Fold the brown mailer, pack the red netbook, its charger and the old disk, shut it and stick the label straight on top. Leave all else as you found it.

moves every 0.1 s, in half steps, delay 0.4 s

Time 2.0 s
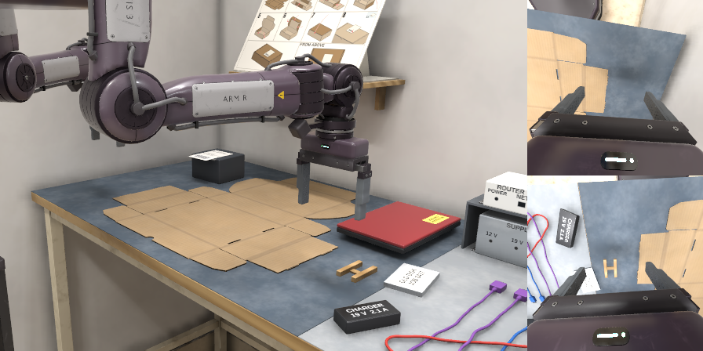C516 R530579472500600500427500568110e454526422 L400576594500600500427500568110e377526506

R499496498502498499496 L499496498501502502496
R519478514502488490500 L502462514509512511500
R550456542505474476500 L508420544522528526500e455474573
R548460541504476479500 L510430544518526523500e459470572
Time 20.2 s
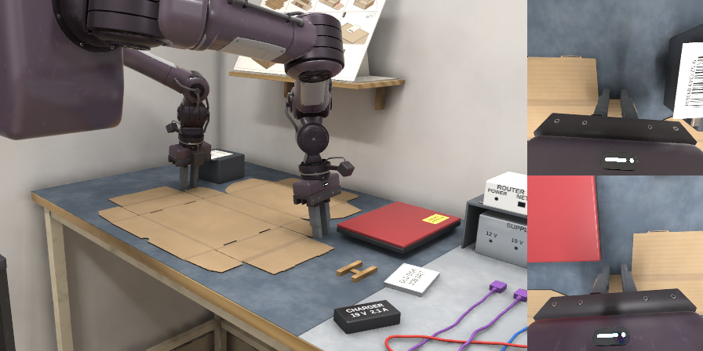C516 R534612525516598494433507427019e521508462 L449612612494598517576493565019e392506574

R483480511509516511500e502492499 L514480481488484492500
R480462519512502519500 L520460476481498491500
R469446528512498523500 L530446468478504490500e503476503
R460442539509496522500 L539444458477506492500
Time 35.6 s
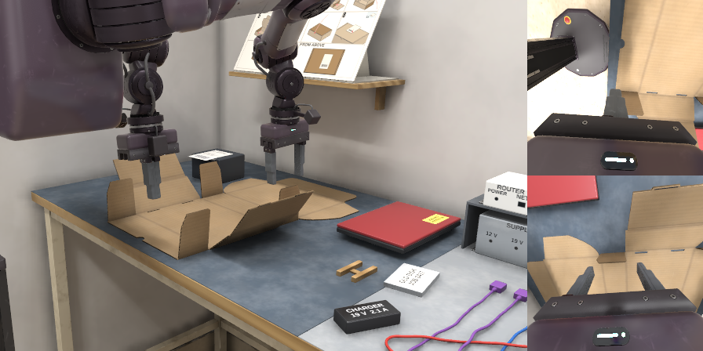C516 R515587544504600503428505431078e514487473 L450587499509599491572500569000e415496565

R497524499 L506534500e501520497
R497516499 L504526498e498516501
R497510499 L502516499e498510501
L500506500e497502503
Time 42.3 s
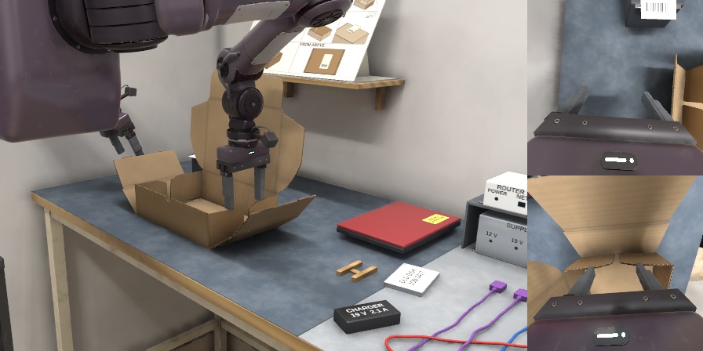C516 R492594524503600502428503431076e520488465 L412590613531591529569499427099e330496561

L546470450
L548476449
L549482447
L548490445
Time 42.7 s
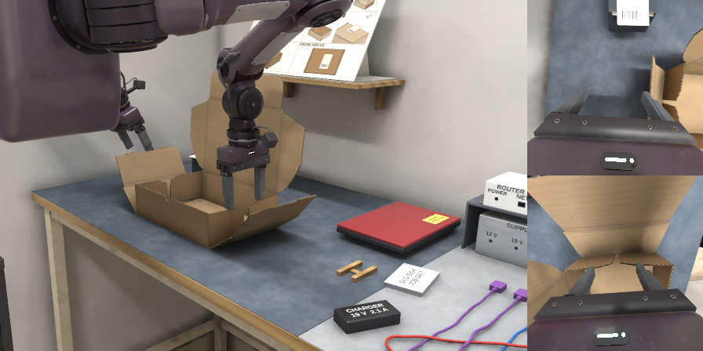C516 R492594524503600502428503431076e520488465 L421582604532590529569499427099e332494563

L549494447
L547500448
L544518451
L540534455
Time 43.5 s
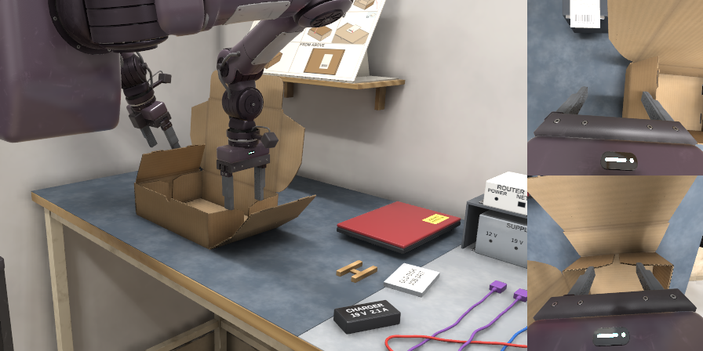C516 R492594524502600502428503431076e520488465 L442579582531590529569499428099e352490572

L504554494504502505500e538516508
L502552495509500511460e557514511
L501550497513500514469e565518505
L499544498514500513460
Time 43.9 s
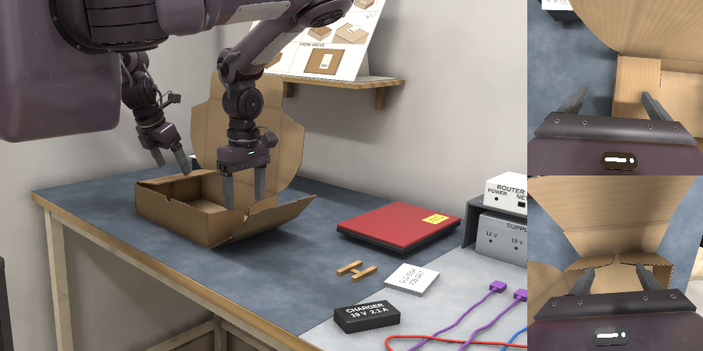C516 R492594524502600502428503431076e520488465 L446592577531590530569500428096e360495575

L493526505510500509460
L489506509504500505468
L486506513
hold
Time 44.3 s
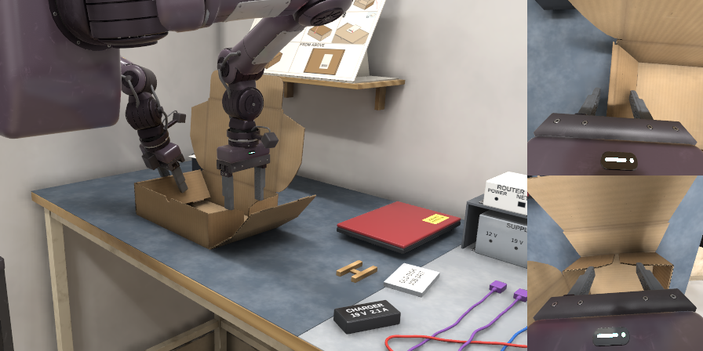C516 R492594524502600502428503431075e520488465 L447603576525590536569510428038e373499576

hold
L489508509506498508500
hold
L490508508
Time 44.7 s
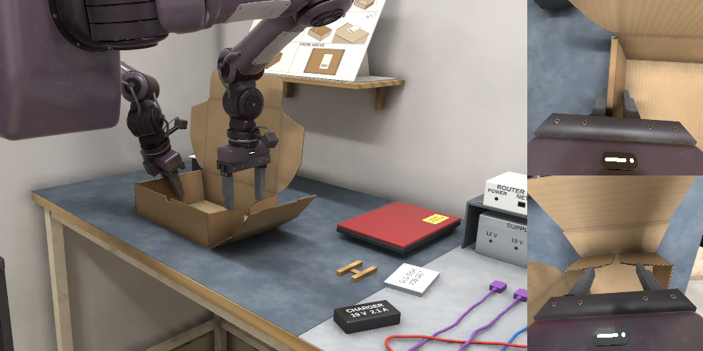C516 R492594524502600502428503431076e520488465 L447604576526590536568509427023e370499576

hold
hold
hold
hold
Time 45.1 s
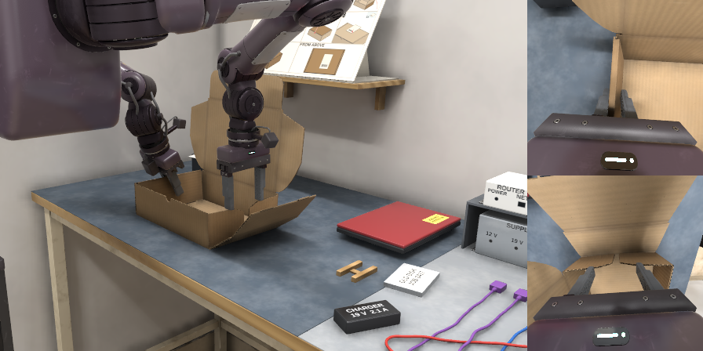C516 R492594524502600502428503431076e520488465 L447604576527590535568508427018e369498576

L493506505
hold
hold
L496514502502498504497
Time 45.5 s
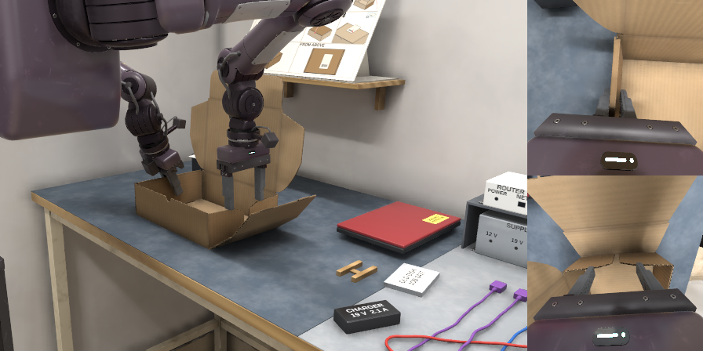C516 R492594524502600502428503431076e520488465 L446604577526590536568510428012e370498576

L498522501498498501500
L498530501496498500500
L498536501495498498500
L500530500496500495500
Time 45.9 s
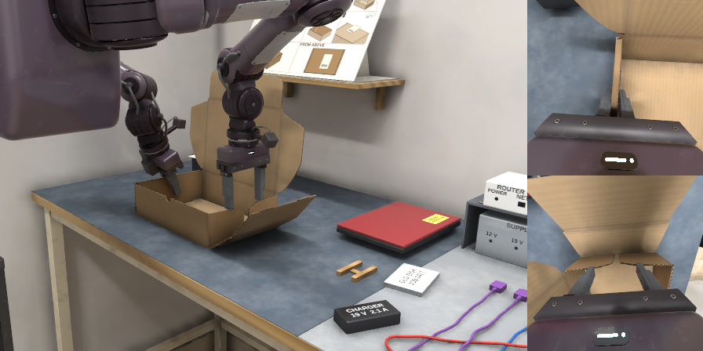C516 R492594524502600502428503431076e520488466 L446604577526590535568508427012e369498576

L499522498496500495497
L498520501
hold
hold
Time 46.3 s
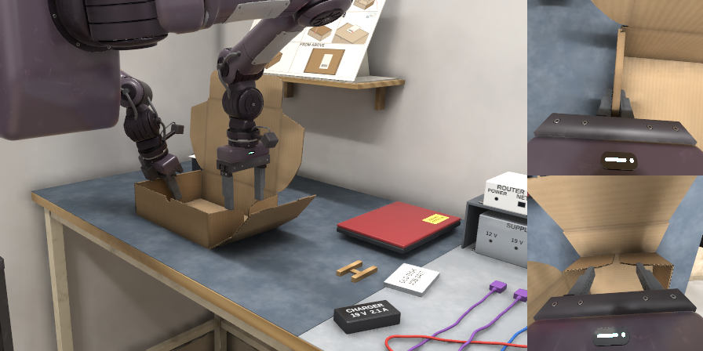C516 R492594524502600502428503431076e520488465 L446608577530591530569501427010e367500576

hold
hold
hold
R496476491 L501510502504502494495
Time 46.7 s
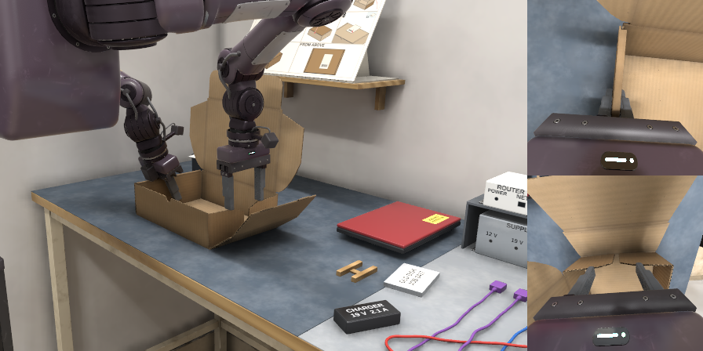C516 R492594524502600502428503431075e520488465 L446609577529592528569500428009e367500576

R498434490498498501504 L501502502504502494495
R507416491500490496500 L501502502505500496495
R516430480499480492504e501448478
R528460469500466489500e503458475
R540486461498454486506e507470471
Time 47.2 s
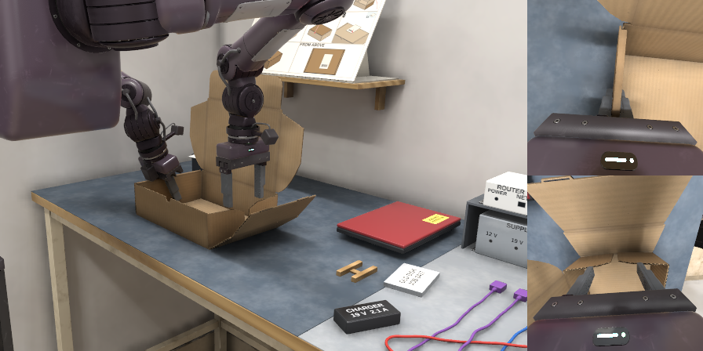C516 R492587523502600501428502431078e521484463 L446609577529592528569500428009e366500575

R545494457497450484500e510478468
R545496457497450484503e509480466
R545496457497448484500e510480461
R544496460500448485503e508482458
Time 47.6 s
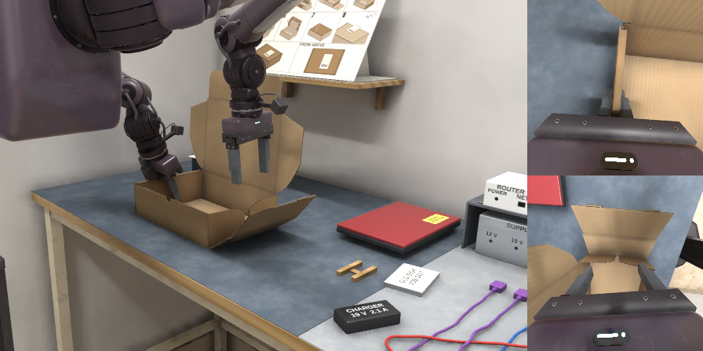C516 R498577517510599502448507415084e522475457 L446609577529592528569500428009e366500576

R544496460500450485500e513492449
R543496458497450484503e520510439
R541496459497448484500e521520432
R541496459499448483503e521526420
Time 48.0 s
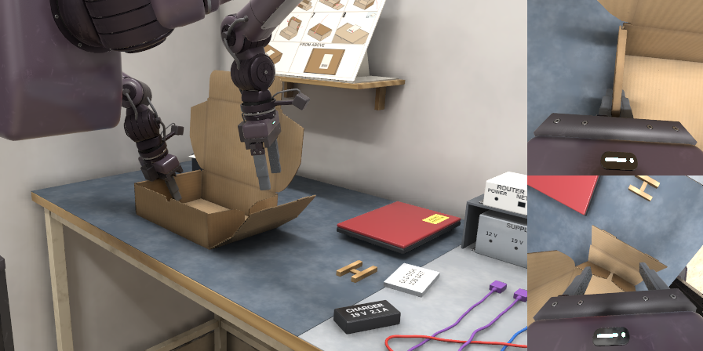C516 R508576508520598507486510401090e524470448 L446609577529592528569500428009e366500576

R541496459499450483500e519540410
R542496461497450484503e511542408
R540498461497450484500e503542403
R537504465498452486500e495544405
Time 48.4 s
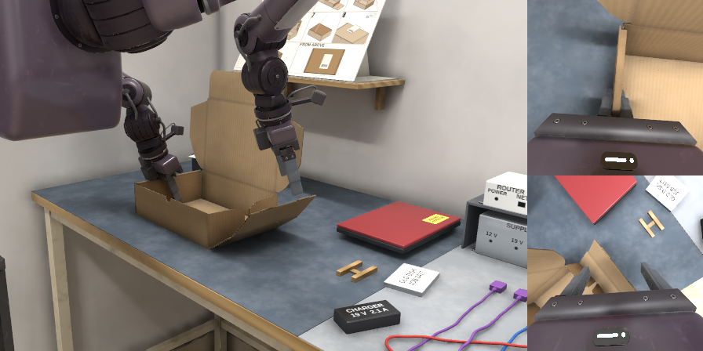C516 R516575501527595515522509403097e528472436 L446609577529592528569500428009e366500576

R531524470499464487500e492548423
R522546475501478491500e494548448
R515564483500488496500e497540477 Le493508499
R506570493e503534501
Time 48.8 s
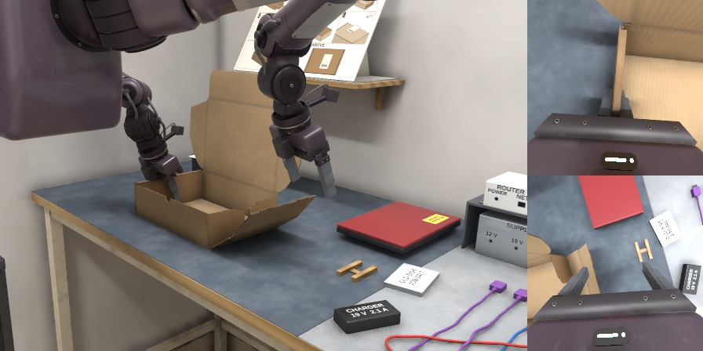C516 R527575491530592526561502421099e530483409 L446609577529592528569500428009e366500576

R487544514e510524528
R466506534
R461476540
R459460541
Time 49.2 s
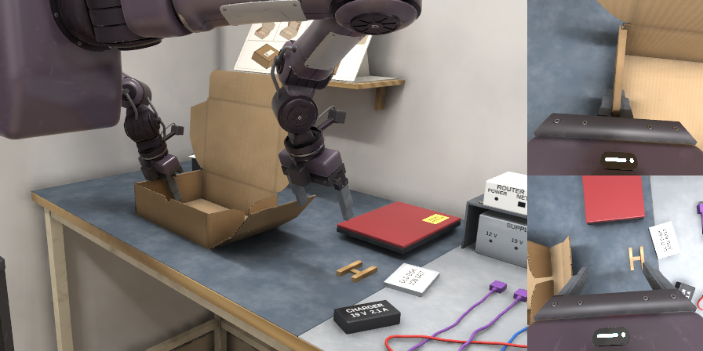C516 R531588488531590529569499428099e529492403 L446609577529592528569500427009e366501575

R457458542
R456464545
R455470547
R452476551e497480586
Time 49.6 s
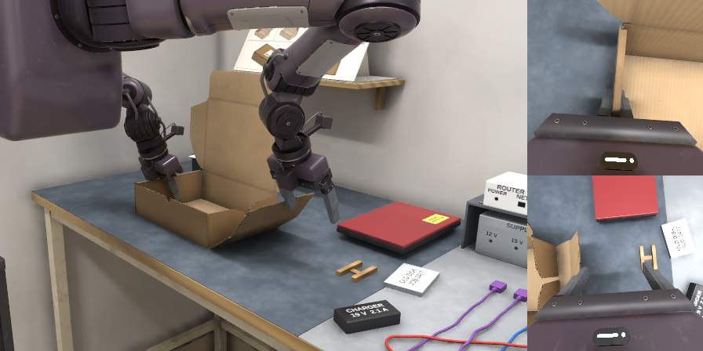C516 R524586495531590530569500428099e531492411 L446609577529592528569500428009e365501575

R450482551e490474591
R450488551e485482589
R451494549e481494584
R453500548e479502578
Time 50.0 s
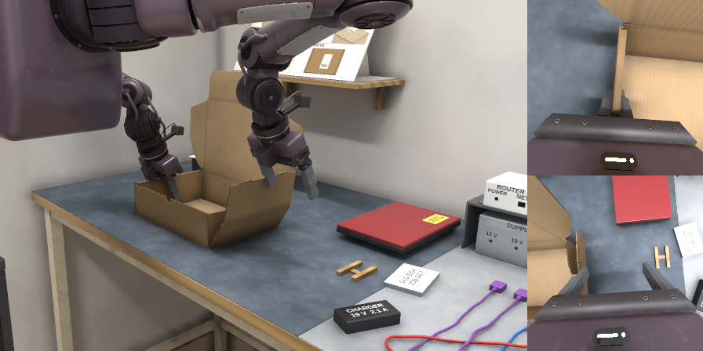C516 R513578506531590530569500428099e532487430 L446609577529592528569500428009e366501575

R457518546e476508573
R459536541e477520564
R467550531
R477560523500500500495
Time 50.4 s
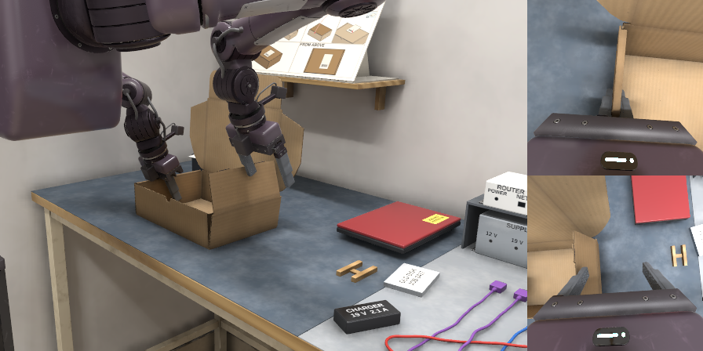C516 R503577517531590529569499428099e528485449 L446609577529592528569500428009e366501575

R486562513
R492558506497498499470
R494554502494498496500
R496550500490500491460
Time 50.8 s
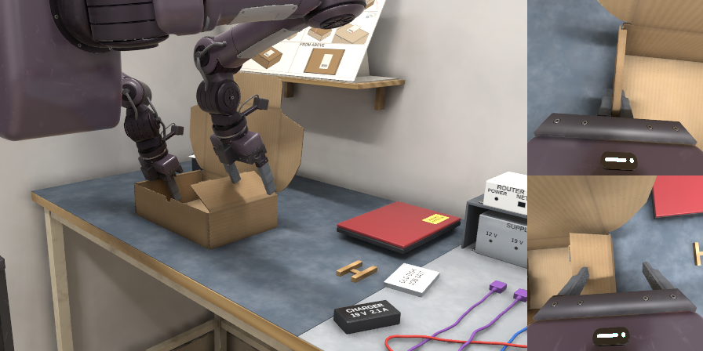C516 R495587525531590529569500427099e523491461 L446609577529592527569500428009e365501575

R497546499486500488464
R499544498486500488460
R505526491490500491460
R511506485496500495463
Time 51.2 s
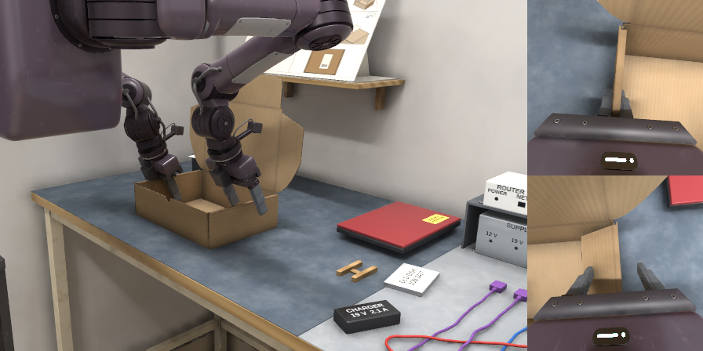C516 R494598527533590527569496428073e520497465 L446609577529592528569500428009e365501575

hold
R511502489
R510502492
hold
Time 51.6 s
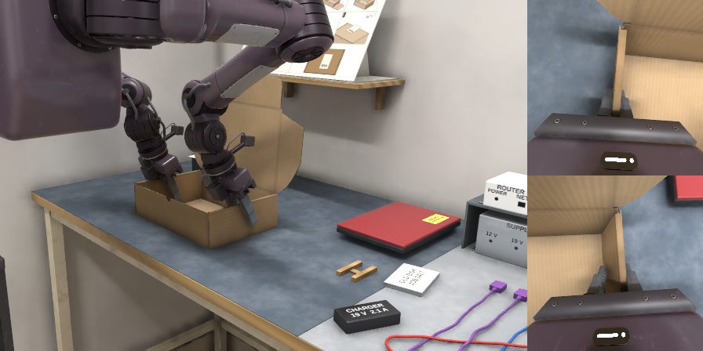C516 R494604527538590522569488428029e515502472 L446609577529592527569500427009e366501575

hold
hold
hold
R505504496491500495497
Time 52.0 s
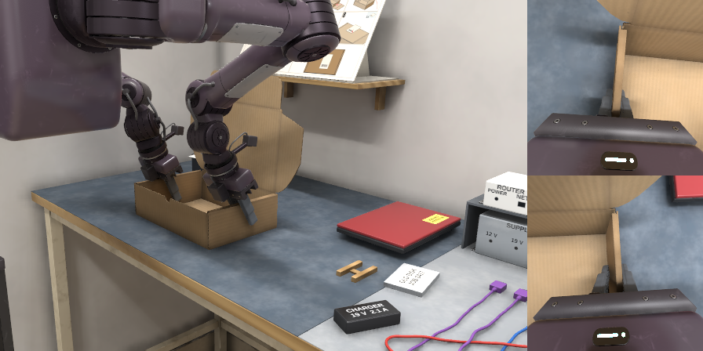C516 R494604526537590524569490428020e517501470 L446609577529592527569500427009e365501575

R500504500493500494503
hold
hold
R500498500500500500500 L500500500500500500500
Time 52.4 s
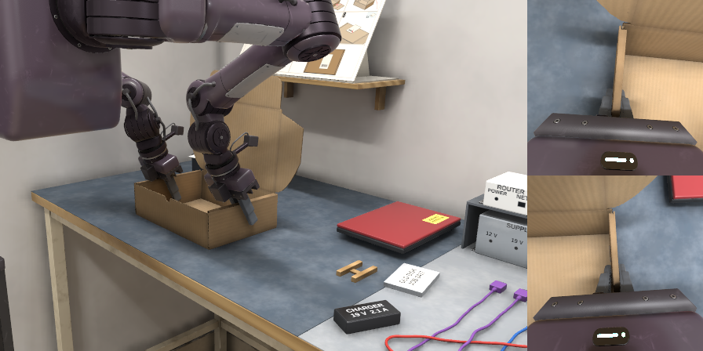C516 R495604525537590523569490428013e517501470 L446609577529592527569500427009e365501575

hold
hold
hold
hold
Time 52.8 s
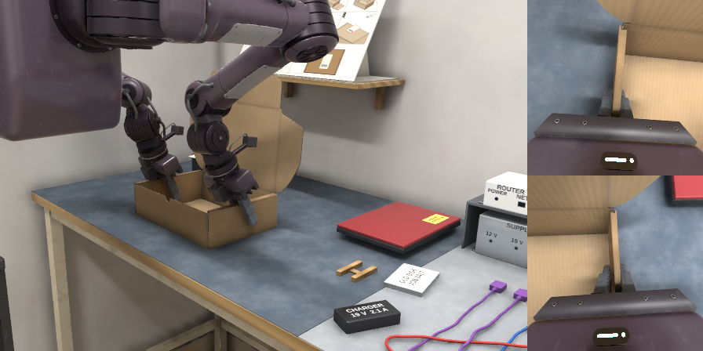C516 R494604526537590523569489429017e517501470 L446609577529592527569500427009e366501575

R499500498499500498515
R499502498497502497500
R499504498497502497500
R498504501496502495530
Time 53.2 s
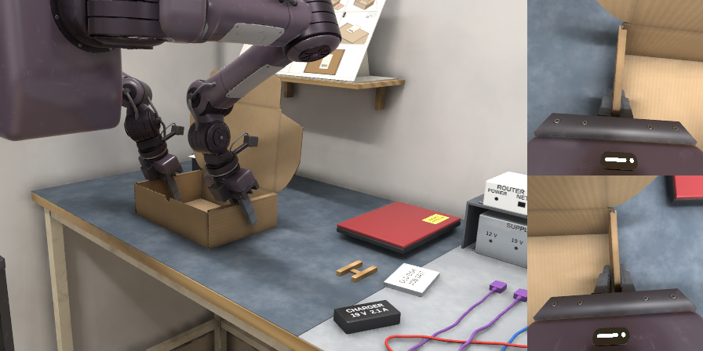C516 R494604526537590523569490429017e517501470 L446609577529592527569500427009e365501575

R498504501493502494500
R499500498491500493466
R503498492493500494500
R508498488
